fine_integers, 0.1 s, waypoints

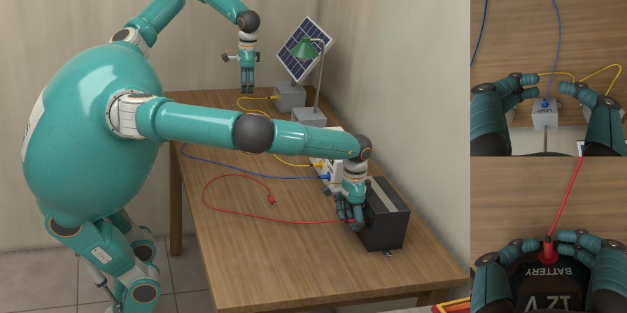R 610 -407 34, 6 -1 -100, -1 100 -1, 25, tips 0 -22 130, 12 20 130, -12 20 131. L 452 177 173, 1 0 -100, 11 99 0, 26, tips 0 22 130, 12 -21 130, -12 -21 131. Base. Camera 8 -1537 952, 21 84 -51, 98 -21 5
60970,-40662,3417,-192,30834,-108,2476,0,-2173,12986,1151,2024,13039,-1152,2002,13081,45241,17742,17275,1725,31307,-47,2593,0,2226,12979,1152,-2063,13026,-1152,-2092,13075,0,0,0

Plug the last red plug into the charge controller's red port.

60931,-40705,3622,-323,30863,-163,2683,0,-2312,13028,1152,2226,13054,-1151,2176,13102,45346,17744,17177,1726,31306,-47,2612,0,2218,12981,1151,-2110,13035,-1152,-2166,13012,-29,-11,1
